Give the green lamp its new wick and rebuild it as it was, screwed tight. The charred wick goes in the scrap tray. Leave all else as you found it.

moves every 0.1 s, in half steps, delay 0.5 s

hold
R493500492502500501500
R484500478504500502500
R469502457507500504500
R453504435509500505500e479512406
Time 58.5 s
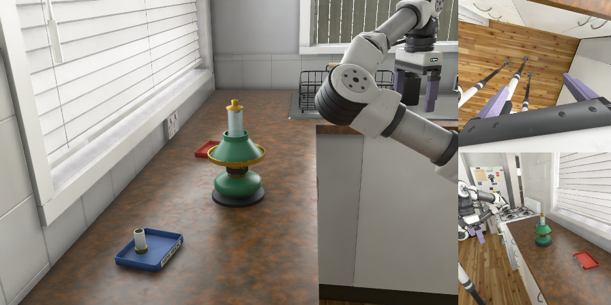C521 R607573501500600500477500597110e550549440

R442504420511500506500e486506371
R451502429508500506500e497502385
R475502462
hold
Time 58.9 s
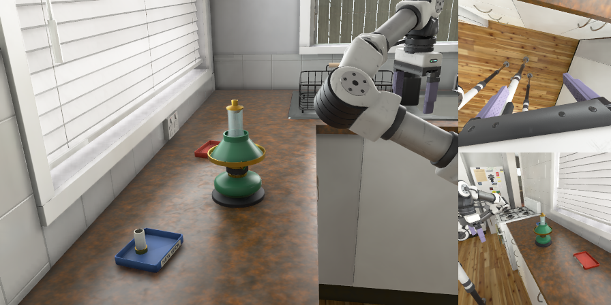C521 R605573498499600501477498597110e549550437

hold
R500500500
hold
Re507486486
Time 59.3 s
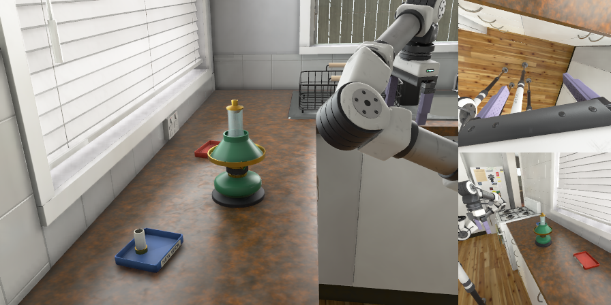C521 R595574483495600508477491597110e546552415

Re522462466
Re532448451
R502500501e539444451
R500500500e538450457
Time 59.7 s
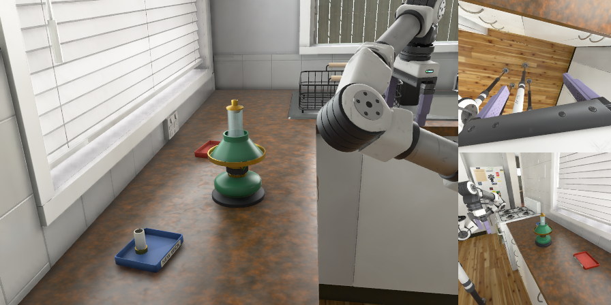C521 R595574483495600508477491597110e546552413

R486500497502500501500e517484473
R465500493503500504500e494516481
R436502489503500506500
R411502481506500510500
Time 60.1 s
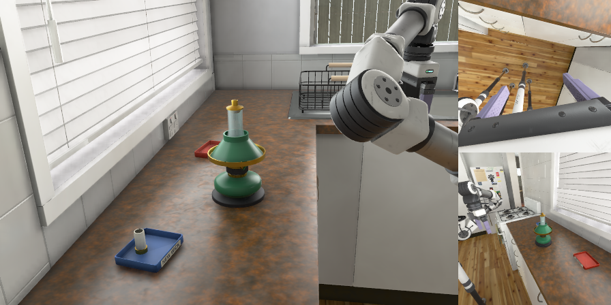C521 R594574483495600508477491597110e550546408

R400502471505500512500
R397502460504500513500
R402502449503498515500e515530424
R408502439502498517500e535514412
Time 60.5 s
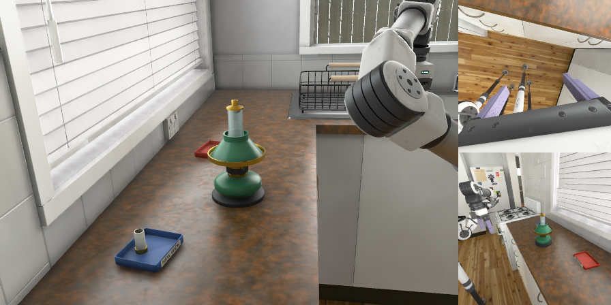C521 R590574482493599509477490597110e554542401

R419502426498498517500e549504406
R428504417496498516500e557504408
R439502410493498517500e566500408
R449502403493498517500e573502412
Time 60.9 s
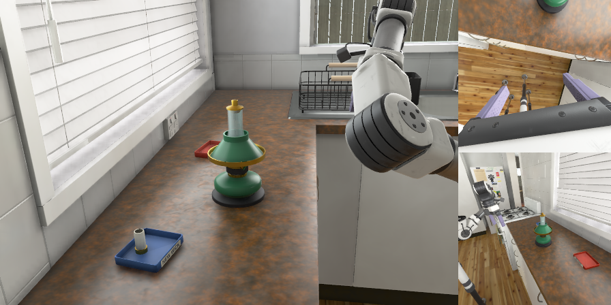C521 R569575475485598513478484596110e552551390

R461502398493498514500e581504414
R467502395491498513500e587508419
R472500393489498512500e592506426
R477502393489498512500e596510433
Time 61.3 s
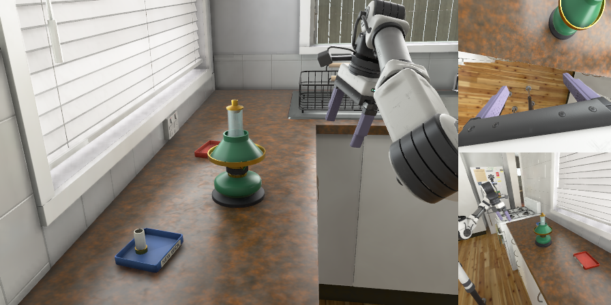C521 R552575459474596511479483596110e561553371

R478502391488498510500e598508443
R478502391486496509500e597506451
R477500393486496509500e583514462
R479500397486496509500e577514470
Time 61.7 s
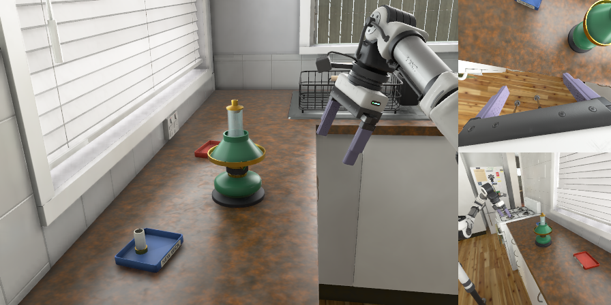C521 R544576437464593506480486597110e578555353

R483502419487498507500e571500481
R488500444491498504500e549492492
R494500472495498502500
hold
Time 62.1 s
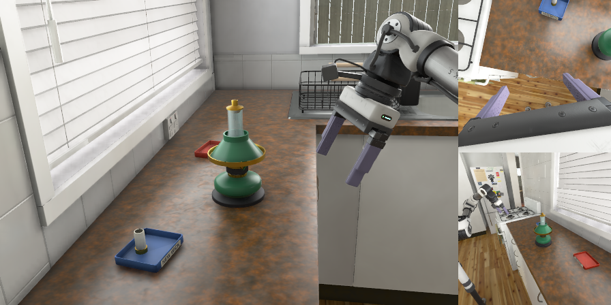C521 R540576414458590497479493597110e598557341

hold
hold
hold
hold
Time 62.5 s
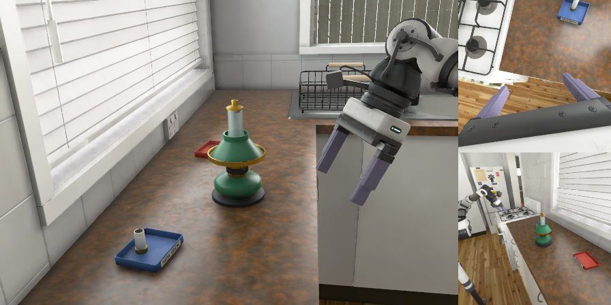C521 R537576399454588490478499597110e612558336

B500499498
B501493490
B502485478
B502477466
B503470455
B503465448
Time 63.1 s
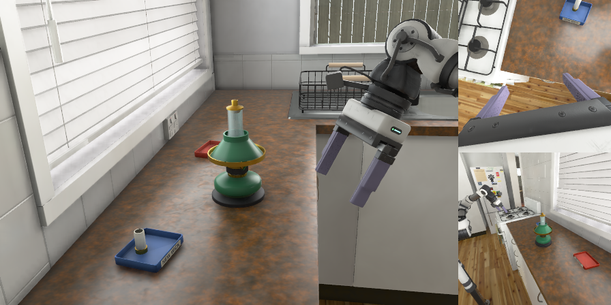C521 R537576398454588489477500597110e613558336

B503462443
B503461440
B503461441
B503463444
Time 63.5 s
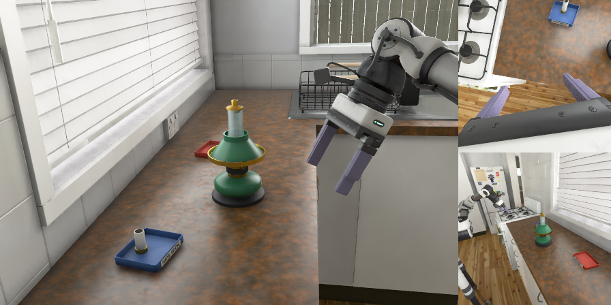C521 R533576412454588492483500598110e606558346

B503467451
B503474460
B502481471
B501489482
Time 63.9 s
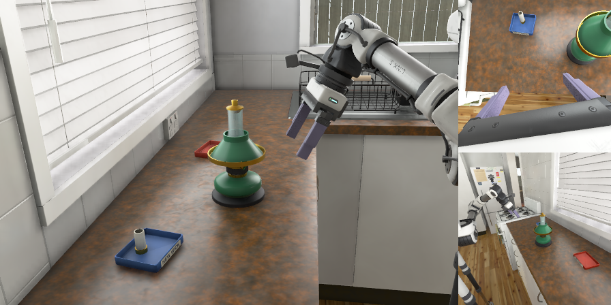C521 R527576452453588499499500600110e588558375

hold
hold
hold
hold
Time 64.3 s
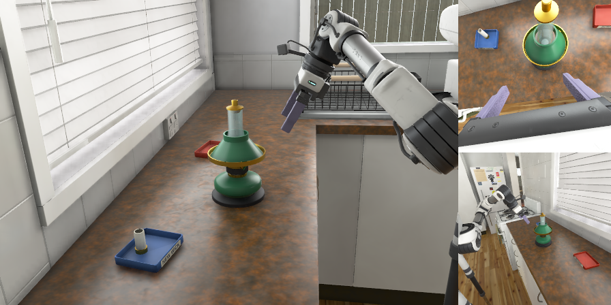C521 R528576489453588506513500599110e577558404

hold
hold
hold
R493502501502500505466
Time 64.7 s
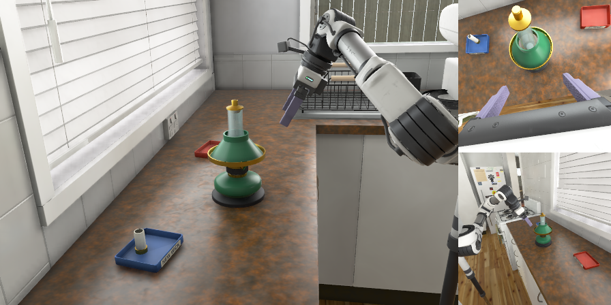C521 R529576496453588508516500599110e575558410

R484502505502500513500
R469504507503500520500
R460506508506500528500
R452508509505500534500
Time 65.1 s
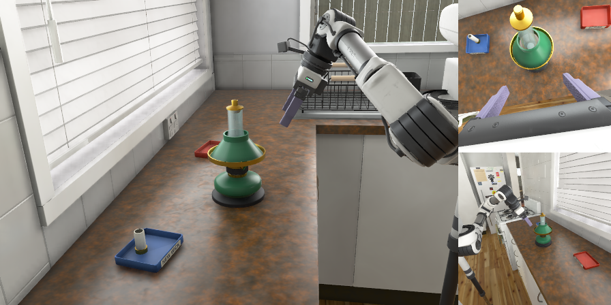C521 R529576496454588508516500599110e575558409

R452506511507500535500
R452504511507500535500
R457504509506502532500
R468504506505502525500
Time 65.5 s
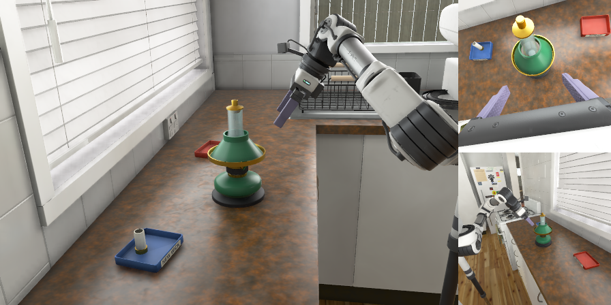C521 R524577497445583509517500599100e575559409

R479502505504500518500
R489500503
hold
hold
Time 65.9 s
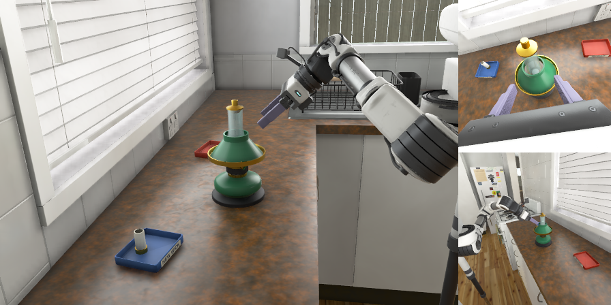C521 R514578499426566512517500599076e575564407

hold
hold
R490506502
R480514503
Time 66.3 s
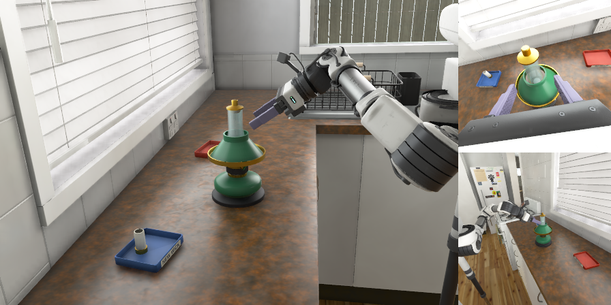C521 R510579500419557514517500599076e575567406

R463526506
R451534508
R452532509
R462526507
R473520504
R480514503e488514505
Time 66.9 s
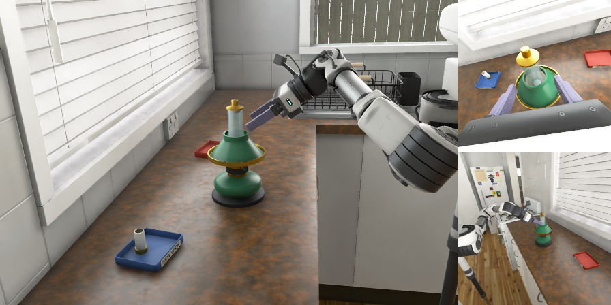C521 R507581501419557514517500599076e574568406

R490506502
hold
hold
R500500500500500500497
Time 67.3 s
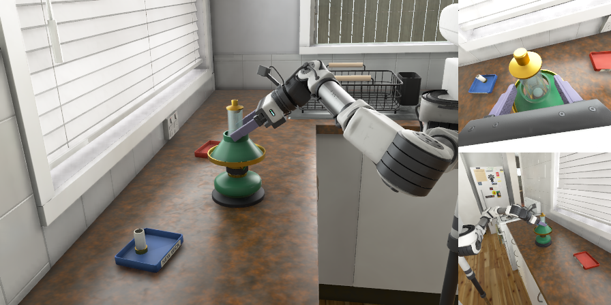C521 R498587502419558514517500599076e570571408

hold
hold
hold
R500500500500500500497
hold
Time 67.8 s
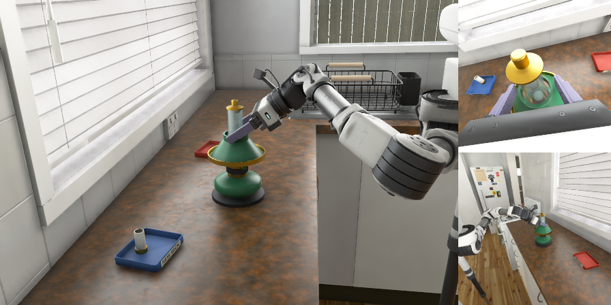C521 R496588502419557514517500598076e569572409

R500500500500500500497
hold
R501500498500500500497
hold
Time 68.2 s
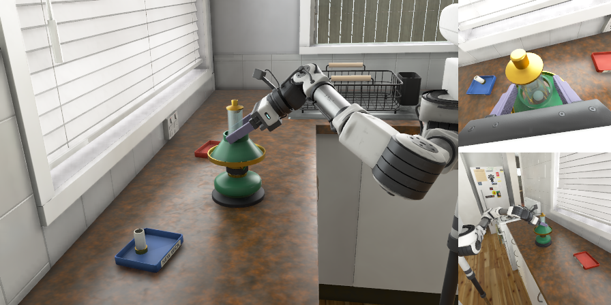C521 R496588502419558514517500598070e569572409

R500500500500500500497
hold
hold
hold
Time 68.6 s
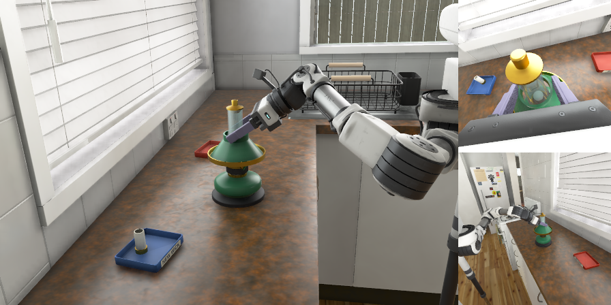C521 R496588502419558514517500598064e569572409

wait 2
R500482500
R500460500
R502428501
R502404501
R502390501e500450518
R503388504e495452522
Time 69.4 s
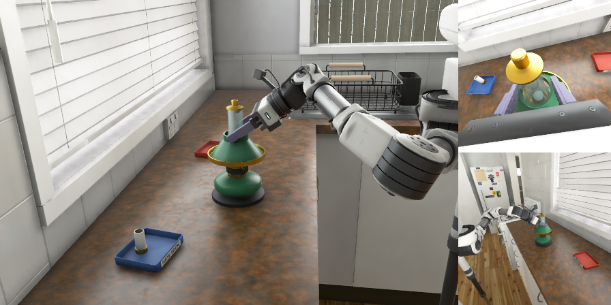C521 R496588502419557514517500598064e569572409

R504394518500504500500
R507402535500508500500
R512430567500516500500
R516458594500520500500e450484557
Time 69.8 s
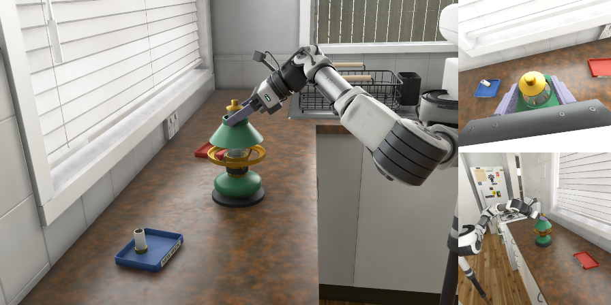C521 R496575502419558514517500599064e569565410

R520484609502524501500e434508567
R520498614502526501500e439510565
R521512612499526502500e453502559
R522528606499524502500e461502554
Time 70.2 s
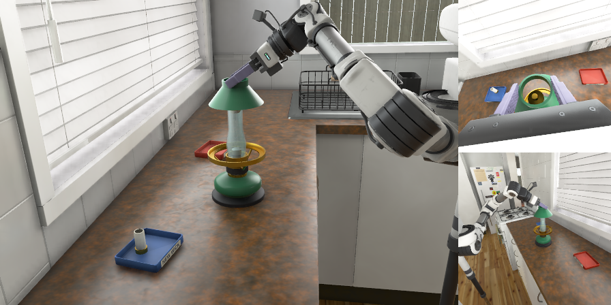C521 R497553506420558516520500598064e568554417

R516558585500518500500
R511584562502514501500
R505602534502508501500
R503608515
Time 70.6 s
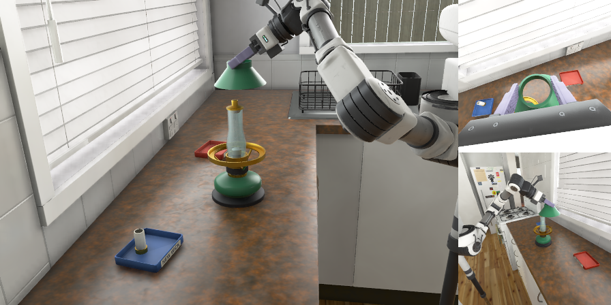C521 R500547528424558529536499593064e556553429

R501610503e489554487
R500610500e495544484
R498612499e497540485
R498610499
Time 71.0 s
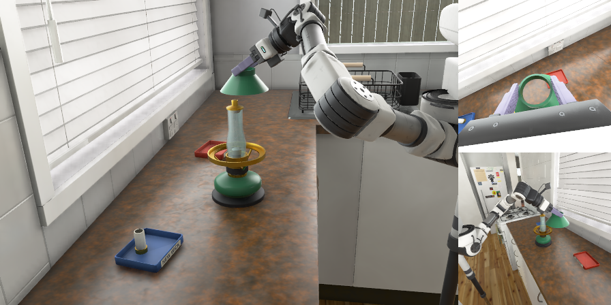C521 R504559546428558539548500588064e549556438

R498610499
R498606499
R500582500
R501554498
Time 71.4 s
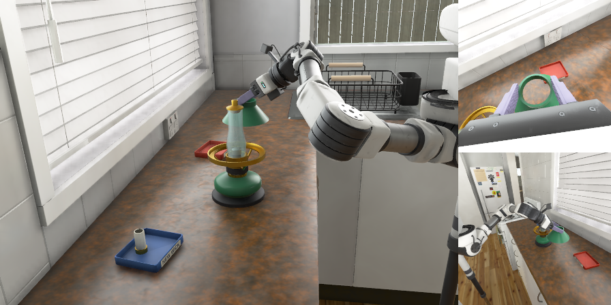C521 R504582548429557541550500587064e547566435

R501526498
hold
hold
hold
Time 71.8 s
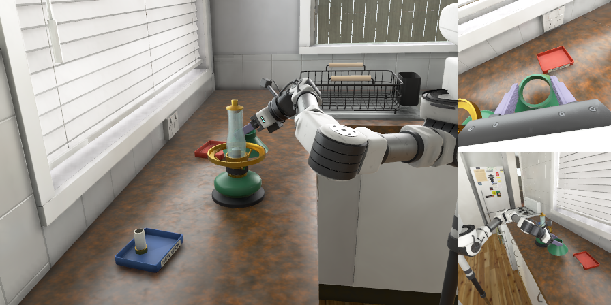C521 R504605548429557541550500587064e545576433

hold
hold
R500510500
R500522500e498520499
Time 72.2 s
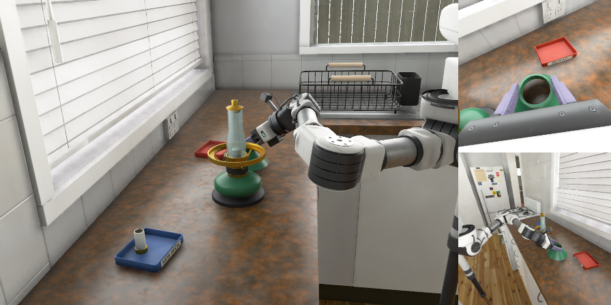C521 R504612548429557541550500587064e545580433

R500526500
R500520500500500500513
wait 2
R500500500
R500502500
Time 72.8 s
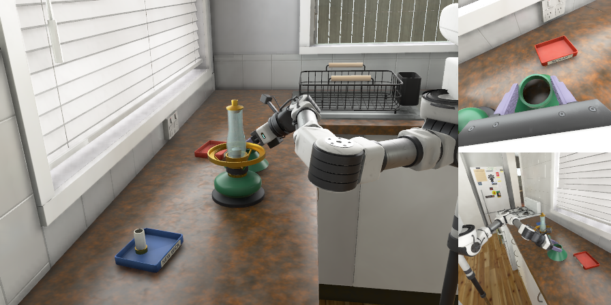C521 R504614548429557541550500587064e545581433

hold
hold
hold
R503482499
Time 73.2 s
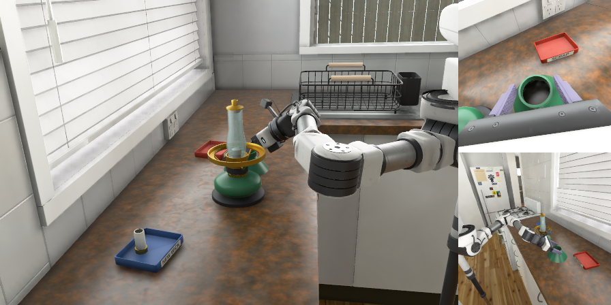C521 R504617548429557541550500587077e545583433

R504462497
R509432496
R512410490
R518398482498498499500e516444490
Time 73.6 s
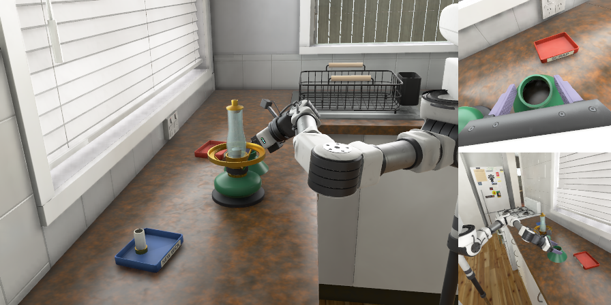C521 R504617548429557541550500587077e545583433

R525398473500496500500
R533406458500492500500
R536414444500488500500
R529426427500484500500
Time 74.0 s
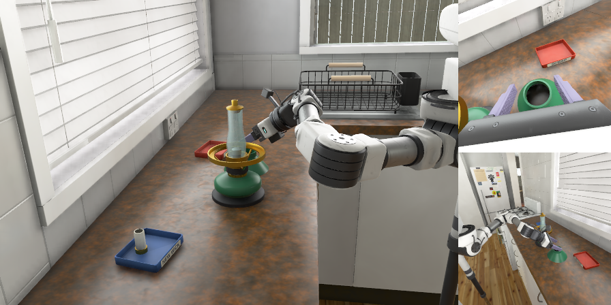C521 R505607547429557541550500587077e546578433

R518440413500482500497
R503456400500478500500e555496443
R490468393500476500500e555508443
R480480391500476500500e556516444
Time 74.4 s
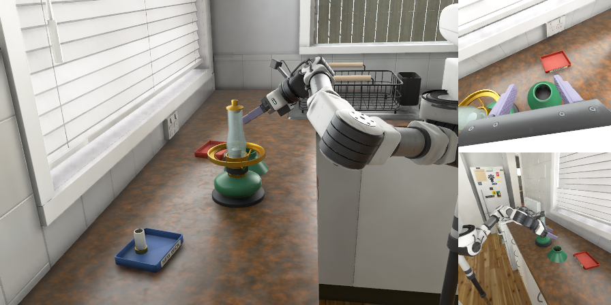C521 R511586540427558538546500589077e550567429

R478488396500476500497e556516448
R482492418498480499500e542512463
R487494446498486499497
R493498474
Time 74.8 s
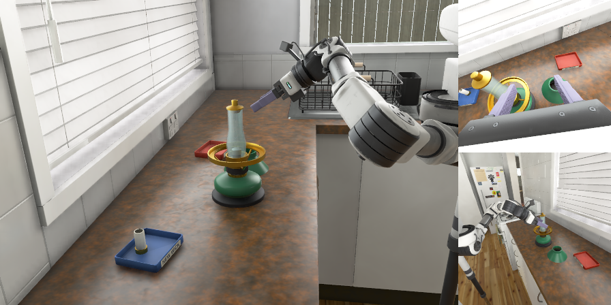C521 R514574522423557528533500594074e561562419

R497500489500498500497
hold
R500500500500500500497
hold
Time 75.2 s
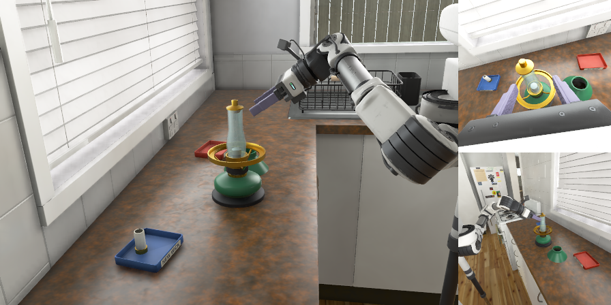C521 R511571502420558516519500598068e572565409

R500500500500500500497
hold
R500500500500500500497
hold
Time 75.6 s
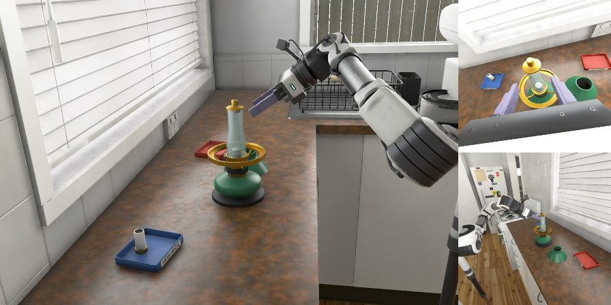C521 R510571500420558514517500598062e574566407

R496504503500500500497
R487510504
R472520506500500500497
R456530506
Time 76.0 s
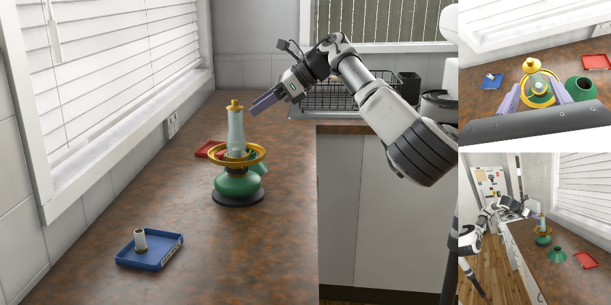C521 R510571500420558514517500598056e574566407

R448536509
R451534508
R462526507
R473520504
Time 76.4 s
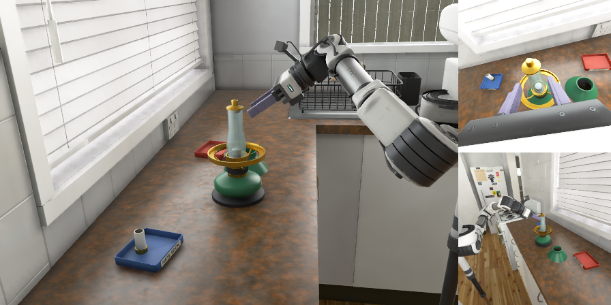C521 R508573501420558514517500598050e573566407

R483512502
R492506503
R497502501
R500500500
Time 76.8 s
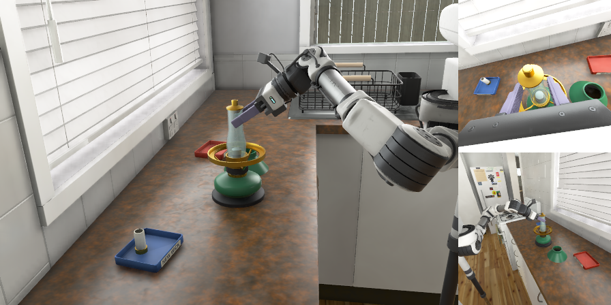C521 R498580502420558514517500598050e569569409

R501500498500500500497
R500500500500500500496
hold
hold
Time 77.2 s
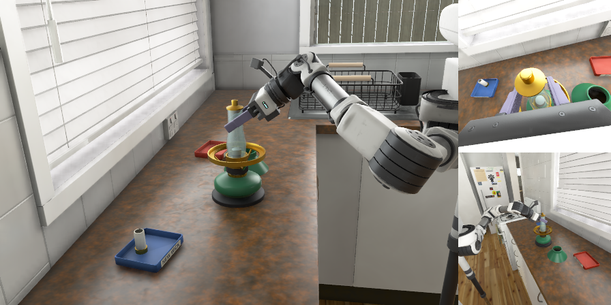C521 R495582503420558514517500598050e568570410

R500500500500500500497
hold
R500500500500500500497
hold
R502500501500500500497
hold
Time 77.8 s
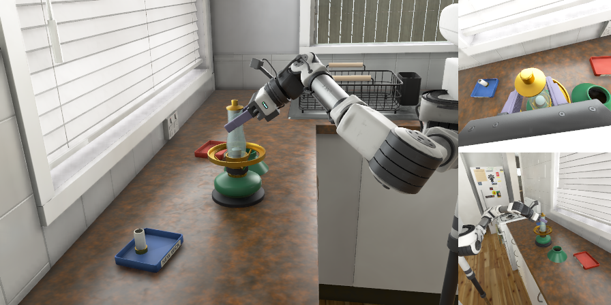C521 R495582503420558514517500598046e568570410

R500500500500500500497
hold
hold
R500500500500500500496
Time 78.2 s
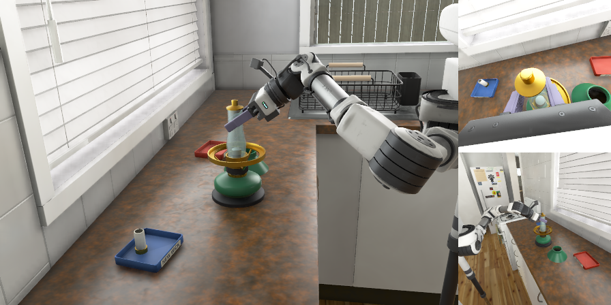C521 R495582503420558514517500598040e568570410

R500500500500500500508
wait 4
R500480500
R502458501
R504432505e494474511
R507422513502502501500e491468518
R515446540502510501500
R527480570500516500500
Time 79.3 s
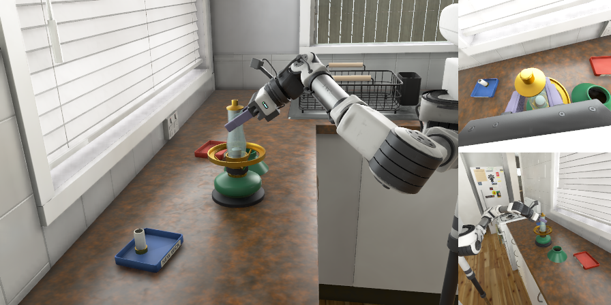C521 R495582503420558514517500598037e568570410

R534508594500520500500
R539520606500522500500
R543528608500524500500e454498550
R544534606500526500500e453506552
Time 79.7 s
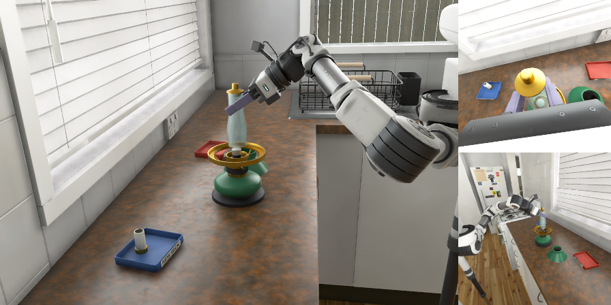C521 R496570504420558515518500598037e567565413

R541544603500526500500e454510553
R540550600500524500500e456512554
R540554600500524500500
R539554599502524501500
